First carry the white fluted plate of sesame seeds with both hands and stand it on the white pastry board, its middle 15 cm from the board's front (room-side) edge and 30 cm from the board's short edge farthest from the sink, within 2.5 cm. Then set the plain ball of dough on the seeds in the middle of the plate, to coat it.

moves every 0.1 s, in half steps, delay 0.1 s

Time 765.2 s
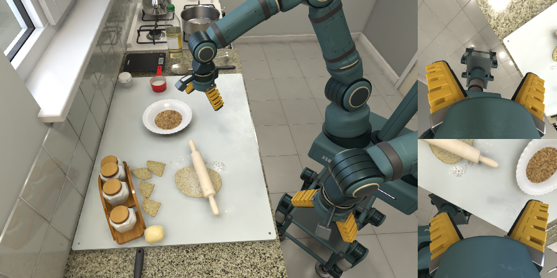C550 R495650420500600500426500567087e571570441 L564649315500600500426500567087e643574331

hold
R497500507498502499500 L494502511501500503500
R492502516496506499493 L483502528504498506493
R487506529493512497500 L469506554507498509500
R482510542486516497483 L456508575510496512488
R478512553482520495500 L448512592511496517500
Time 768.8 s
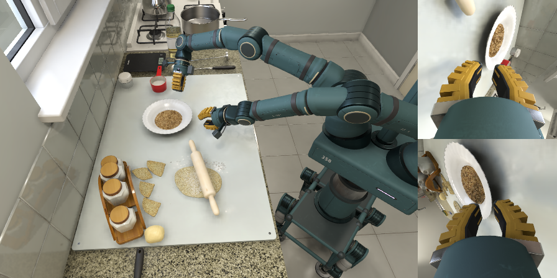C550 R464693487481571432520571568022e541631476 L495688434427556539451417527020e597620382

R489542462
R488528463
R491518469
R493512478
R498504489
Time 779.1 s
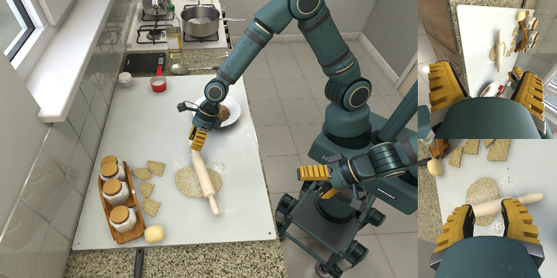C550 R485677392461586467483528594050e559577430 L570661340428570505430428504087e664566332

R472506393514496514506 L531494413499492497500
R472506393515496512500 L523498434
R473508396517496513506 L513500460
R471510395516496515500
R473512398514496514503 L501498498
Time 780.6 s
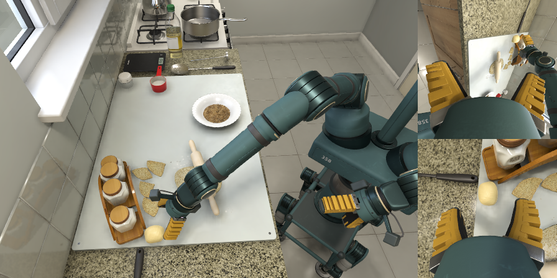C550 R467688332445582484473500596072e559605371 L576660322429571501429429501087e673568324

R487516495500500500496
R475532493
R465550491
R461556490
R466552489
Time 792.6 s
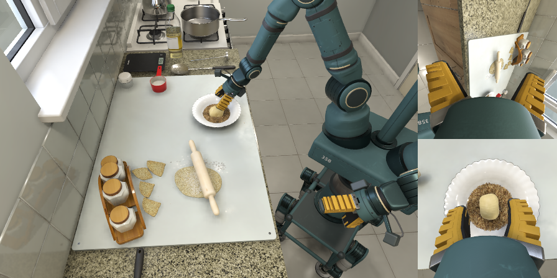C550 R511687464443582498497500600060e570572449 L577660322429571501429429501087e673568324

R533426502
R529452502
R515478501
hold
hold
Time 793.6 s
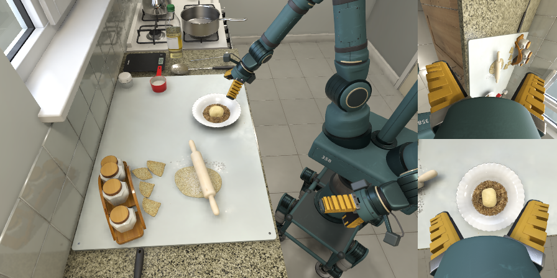C550 R518673464443582498497500600087e593563454 L577660322429571501429429501087e673568324

hold
hold
hold
hold
hold
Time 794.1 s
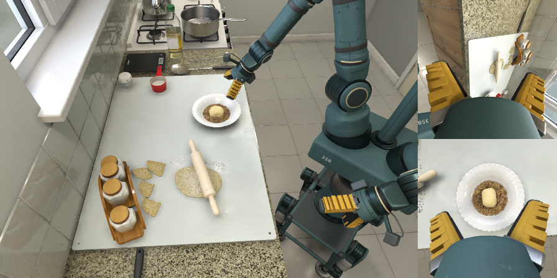C550 R518673464443582498497500600087e593563454 L577660322429571501429429501087e673568324

hold
hold
hold
hold
hold
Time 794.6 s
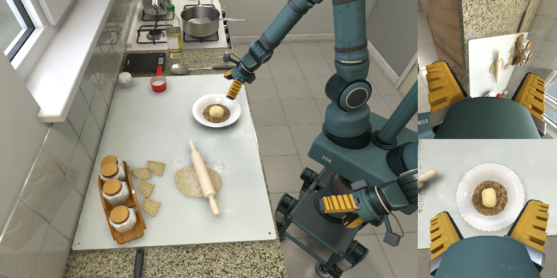C550 R518673464443582498497500600087e593563454 L577660322429571501429429501087e673568324

done
